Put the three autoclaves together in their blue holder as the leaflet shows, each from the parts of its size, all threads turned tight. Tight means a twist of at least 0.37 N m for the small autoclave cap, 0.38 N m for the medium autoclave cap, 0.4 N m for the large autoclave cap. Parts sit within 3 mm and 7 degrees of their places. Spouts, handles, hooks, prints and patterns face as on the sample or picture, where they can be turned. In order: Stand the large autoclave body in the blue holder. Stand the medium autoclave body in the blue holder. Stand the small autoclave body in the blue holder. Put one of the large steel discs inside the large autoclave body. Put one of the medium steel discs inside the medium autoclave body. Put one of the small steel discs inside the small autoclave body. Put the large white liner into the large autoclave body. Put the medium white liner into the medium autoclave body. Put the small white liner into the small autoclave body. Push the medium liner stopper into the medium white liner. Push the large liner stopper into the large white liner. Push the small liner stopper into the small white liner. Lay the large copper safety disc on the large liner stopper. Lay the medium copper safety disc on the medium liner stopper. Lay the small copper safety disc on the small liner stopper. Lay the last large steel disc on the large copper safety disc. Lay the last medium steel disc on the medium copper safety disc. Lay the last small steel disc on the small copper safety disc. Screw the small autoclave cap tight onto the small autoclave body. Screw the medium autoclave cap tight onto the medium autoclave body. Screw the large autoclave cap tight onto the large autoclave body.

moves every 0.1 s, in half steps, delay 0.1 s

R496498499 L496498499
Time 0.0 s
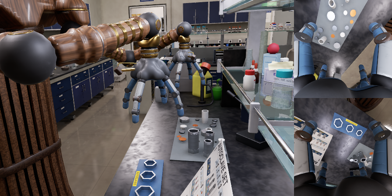C516 R497569457500600500548500588195t500390679i609500679m500609679r391500679e434512376 L547575592500600500452500412195t500610679i610500679m500390679r390500679e465545642

R496500499
Re502498502 Le501496496
Re502492502 Le499490496
Re502488502 L496500499e497486495
Re499488504 L496500499e495484495
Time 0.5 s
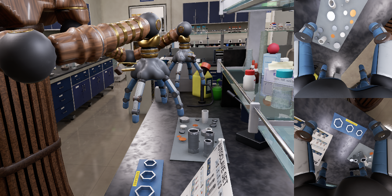C516 R497569457500600500548500588195t500390679i609500679m500609679r391500679e433510376 L547575593500600500452500412195t500610679i610500679m500390679r390500679e464543642

Re499486504 Le495482493
Re499486504 Le495484493
Re501490504 Le499488496
R498498500e502492502 L496496497e501492496
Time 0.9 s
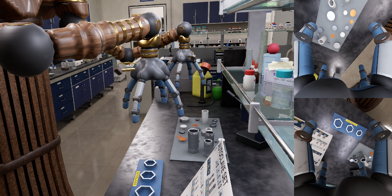C516 R497569457500600500548500588195t500390679i609500679m500609679r391500679e433507376 L547575593500600500452500412195t500610679i610500679m500390679r390500679e462540641

hold
L498496500
hold
R496496499 L496496499
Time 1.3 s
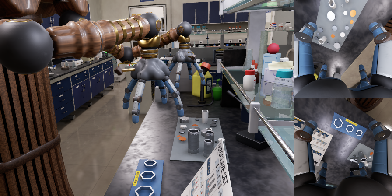C516 R497569457500600500548500588195t500390679i609500679m500609679r391500679e433507376 L548575593500600500452500412195t500610679i610500679m500390679r390500679e462539641

hold
R495498497t500502500i498500500m500498500r502500500 Lt500498500i498500500m500502500r502500500
R488500487500508500500t500508500i493500500m500493500r508500500 L487498505500492500500t500492500i492500500m500508500r508500500
R480504478500516500500t500512500i488500500m500488500r512500500 L475498513500484500500t500488500i488500500m500512500r512500500
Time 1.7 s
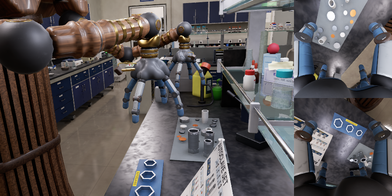C516 R497569457500600500549500587195t500392679i608500679m500608679r392500679e432507375 L547575593500600500452500412195t500608679i608500679m500392679r392500679e461540641

R464508458500518500500t500510500i489500500m500489500r511500500 L456498526500482500500t500490500i489500500m500511500r511500500
R449512439500520500500t500507500i489500500m500489500r511500500 L438500536500482500500t500492500i489500500m500511500r511500500
R439516427500520500500t500505500i489500500m500489500r511500500e432518442 L422500546500480500500t500495500i489500500m500511500r511500500
R434518420500518500500t500505500i489500500m500489500r511500500e424514440 L414500550500480500500t500495500i489500500m500511500r511500500e422518525
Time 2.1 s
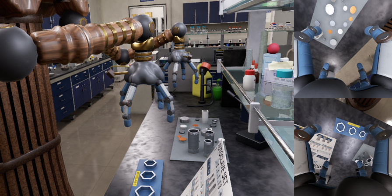C516 R489572446500600500561500579168t500405679i593500679m500593679r408500679e420511364 L537576599500600500466500406167t500594679i593500679m500407679r407500679e448545645

R435518418500518500500t500506500i489500500m500489500r511500500e420514443 L414502552500482500500t500494500i489500500m500511500r511500500e417508526
R436518420500520500500t500508500i489500500m500489500r511500500e416516449 L416504553500482502500t500493500i489500500m500511500r511500500e415502526
R436518420500520502500t500508500i489500500m500489500r511500500e414514452 L416504553500480502500t500492500i489500500m500511500r511500500e414500522
R437518418500518502500t500509500i489500500m500489500r511500500e411514458 L416504555500480502500t500491500i488500500m500512500r512500500e411502517
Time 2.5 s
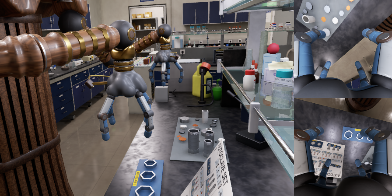C516 R475576428501600500572499569145t500414679i579500679m500579679r421500679e400514351 L518576611501600500480500402146t500587679i579500679m500421679r421500679e427547651

R435518418500518502500t500509500i489500500m500489500r511500500e406512461 L416502555500482502500t500491500i488500500m500512500r512500500e412502511
R433518417500520502500t500509500i488500500m500488500r512500500e405510467 L414502552500480502500t500491500i488500500m500512500r512500500e411500507
R435518418498520502500t500509500i488500500m500488500r512500500e404510473 L414502552502480502500t500491500i488500500m500512500r512500500e410500502
R435520418498520502500t500509500i488500500m500488500r512500500e403510476 L416502553502482502500t500491500i488500500m500512500r512500500e411502496
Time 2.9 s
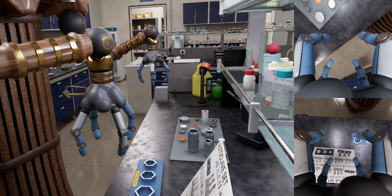C516 R461580410500600500582499557120t500425679i565500679m500565679r435500679e377517343 L500577623501600500495500400119t500575679i564500679m500436679r436500679e405548652

R436520420500518500500t500511500i487500500m500487500r513500500e400508482 L416502553500482502500t500489500i488500500m500512500r512500500e410502492
R436518420500518500500t500512500i487500500m500487500r513500500e399506486 L414502550500480502500t500488500i487500500m500513500r513500500e409502486
R435518418500520502500t500512500i494500500m500494500r506500500e400504492 L411502546500480502500t500488500i487500500m500513500r513500500e408502482
R435518418500520502500t500513500i495500500m500495500r505500500e401502496 L410504541500482500500t500487500i488500500m500512500r512500500e409504474
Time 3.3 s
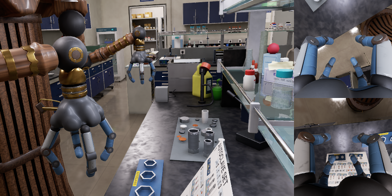C516 R447585392500600500589499545090t500440679i550500679m500550679r451500679e353519340 L481578635500600500510500401090t500561679i549500679m500451679r451500679e383548648

R435518418500520500500i498500499m500498499r502500499 L409504539502482500500t500487500i494500500m500506500r506500500e409504467
R435518418498518500500t500507498i487500496m500486496r513500496 L407504536502480502500t500487500i496500500m500504500r504500500e411502464
R437518418498518502500t500502500i499500500m500499500r501500500 L407504536500480502500t500497499i494500498m500506498r506500498
R436518420500520502500t500505499i496500499m500496499r504500499 L407504536500480502500t500489496i482500493m500518493r518500493
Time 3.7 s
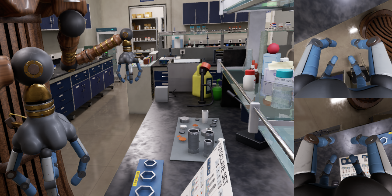C516 R433589374500600500595499531070t500452678i542500677m500542677r458500677e331519342 L461580643501600500525500403065t500544679i540500679m500460679r460500679e362550640

R436518420500520500500t500502501i505500502m500505502r495500502 L409504537500480502500t500496500i501500500m500499500r499500500
R436518420498520500500t500501500e422500521 L409504537500482502500t500492498i494500498m500506498r506500498
R440518425498520502500e433496519 L413506536500482502500t500501501i509500503m500491503r491500503
R444516432498518502500m500502500e441496519 L422506533500480500500t500501501
